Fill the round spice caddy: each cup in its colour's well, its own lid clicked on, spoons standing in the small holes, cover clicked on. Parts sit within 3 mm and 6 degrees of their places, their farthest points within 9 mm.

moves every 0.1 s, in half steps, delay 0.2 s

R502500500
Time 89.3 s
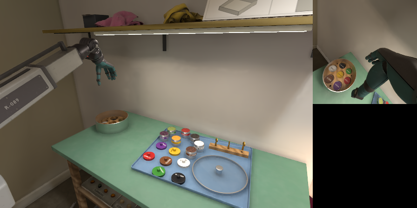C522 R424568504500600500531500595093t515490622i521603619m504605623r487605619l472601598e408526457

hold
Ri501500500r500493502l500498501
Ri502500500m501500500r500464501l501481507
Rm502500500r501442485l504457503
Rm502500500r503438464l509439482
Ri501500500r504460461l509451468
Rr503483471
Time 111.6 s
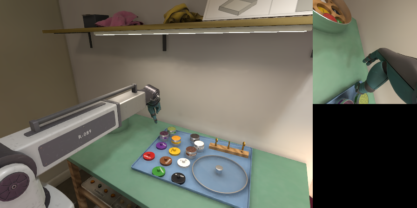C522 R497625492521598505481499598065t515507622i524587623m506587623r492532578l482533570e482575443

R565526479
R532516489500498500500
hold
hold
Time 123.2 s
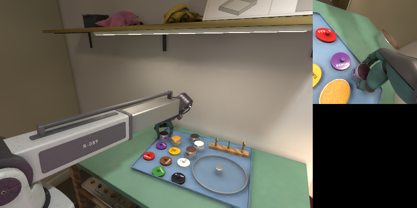C522 R506640473501600500402501521045t515515622i524576623m506575623r492531576l483532567e517587453

R493462503500498502500t501519496r500499496l501499496
R461446513r500499496l501500496
R422440527500496500500t500520496m500487496r500499496l501500496
R392450538500494500500
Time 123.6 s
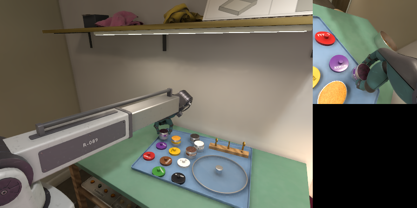C522 R505636473500600500402500521045t516515622i523575623m506574623r492530572l483530563e517583453

R379462544500490500500r500499496l500500497
R370474546500490500500
R368478546500490502500i500493499r500500496
R368478546500490502500
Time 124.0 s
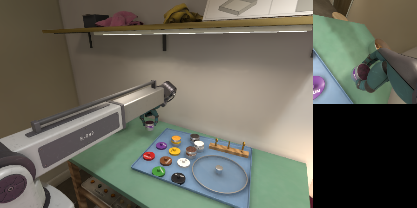C522 R482625481501600500401501515045t515515622i523575623m506574623r492528568l484530558e499574459

R370480546500488502500
R370480546502488502500i499494499r500500497
R372482546502490502500
R372486544500490500500
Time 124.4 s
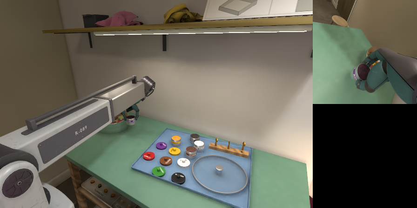C522 R454621491500600499400501507044t515515622i524575623m507574623r492529566l483531557e475570469

R379494542500492500500
R409506533502494502500
R444518520
R476516510
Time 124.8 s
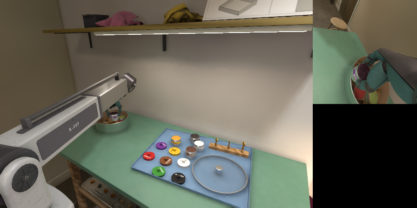C522 R431618499501600499400501501045t515515622i524575623m507574623r492528565l483531557e452568479

hold
hold
hold
hold
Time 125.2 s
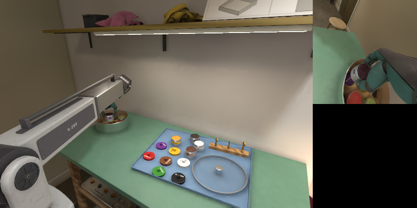C522 R423621502500600500400500500045t515515622i524575623m507574623r492528565l483531557e445570482

hold
R504498499
R506498499
hold
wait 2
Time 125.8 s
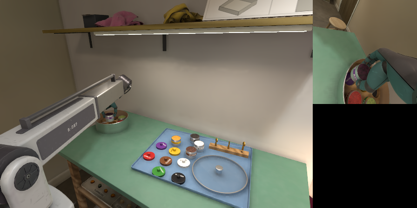C522 R424621502500600500400500500045t515515622i524575623m507574623r492528565l483531557e446570481

R500522500504500499500
R498544500507500497500
R500556500507500497500
R502554500
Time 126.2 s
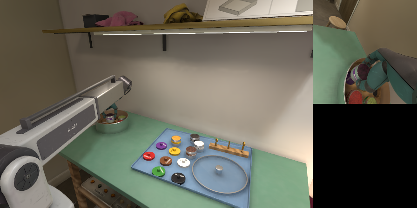C522 R424624502500600502400500500045t515515622i524575623m507574623r492528565l483531557e446572481

R502542500
R502528500
R502518498
R502516498
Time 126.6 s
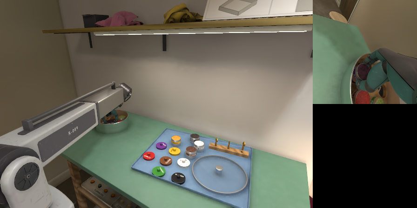C522 R424634502501600504400501500045t515515622i524575623m507574623r492528565l483531557e445581480

R502516500
R500516500
R500510500
R502504500
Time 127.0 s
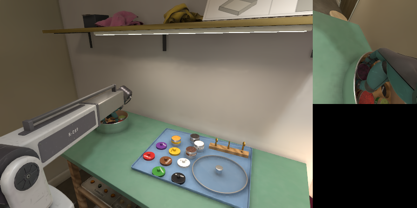C522 R424637502501600504400501500045t515515622i524575623m507574623r492528565l483531557e445584480

hold
hold
R502500500t501515497i499495500m499489497
R502502500t500505499i500498500m500496499r500500499
R500504500t500499500i500501500m500501500r500500501l501500500
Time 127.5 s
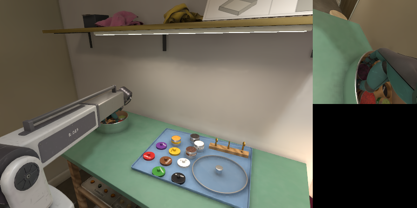C522 R424639502501600504400501500045t515515622i524575623m507574623r492528565l483531557e445585480

Rr499500500l500500499
R502502500t500499500i500501500m500501500r500500499l499500500
R502498500t500499500i500501500r500500499l500500501
R502476498t500497500i500503500m500503500l500500501
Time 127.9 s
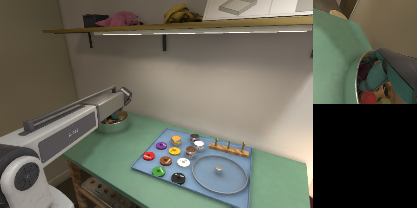C522 R424639502501600504400501500048t515513622i524576623m506576623r492528565l483531556e445586480

R505448497t500493499i500507500m500508499r500500503l500500502
R522420490i500509500m500511499l500501509
R543404477500504500500t500497500m500508500r499502509l500500507
R572416460498512502500t500501500l500501509
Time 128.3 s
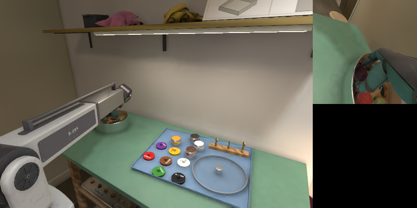C522 R424635502501600504400502500054t516510622i524580623m506579623r492528566l483530557e445582479

R595444446498520502500r500501505l500501506
R611476436498526502500r500501503l500501505
R615496433500530500500r500501503
R615510433498530500500l500501502
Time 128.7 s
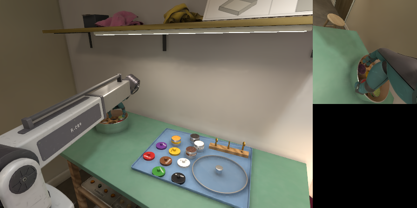C522 R437618494501600503400501508064t515508622i524586623m506587623r491530575l482531566e457568471

R615516433498530500500l500501502
R613518435498530500500l500501502
R615518435498530500500
R615518435498530500500
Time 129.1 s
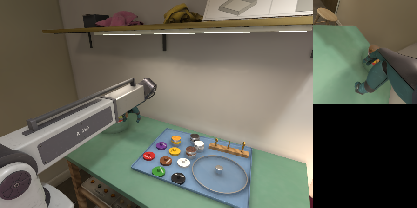C522 R463620478501600503405500531063t515508622i524586623m506587623r492531578l482532570e476569453

R615518435498530500500
R615518435498530500500
R613518435498530500500
R615518435498530500500
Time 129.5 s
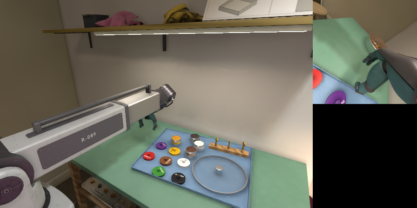C522 R484623466501600502413500549063t515508622i524586623m506587623r492531578l482532570e494572436

R613518435498528500500
R615520435498530500500
R613520435498530500500
R610518438498526500500
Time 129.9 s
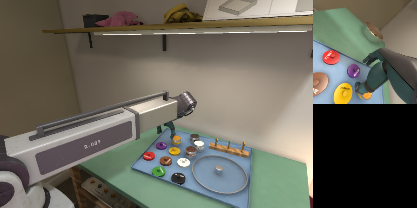C522 R511627450500600501427499568064t515508622i524586623m506587623r492531578l482532570e512575420

R602518441498520500500
R581520453498512500500
R554518471498506498500
R526510488
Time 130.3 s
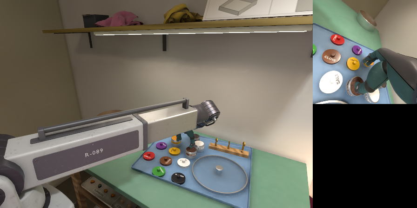C522 R532631437499600500440499580064t515508622i524586623m506587623r492531578l482532570e530579406

R507504497
hold
R500500502500500500500
R500502502i499497500m500498500
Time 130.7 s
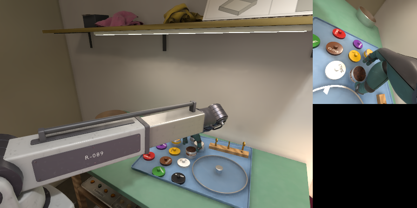C522 R537633434500600500441500581064t515508622i524586623m506587623r492531578l482532570e535580402

R499518504t500504500i499494500m500495500
R499532504t500507500i500491500m500492500
R499534504t500510500i500489500m500490500
R500526502t499509500i500495500m500489500
R498514502t499499501m500494500
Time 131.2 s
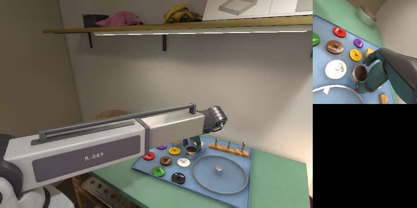C522 R537636435500600500441500581055t516511622i523581623m506583623r492531578l482532570e535583403

R500506502t500497500m500499500
Rt501505499i500495500m500497499r500500498l501500499
Rt502514497i499492499m500494498r500499496l501499496
R500500500t501517497i499490499m500490497l502499496
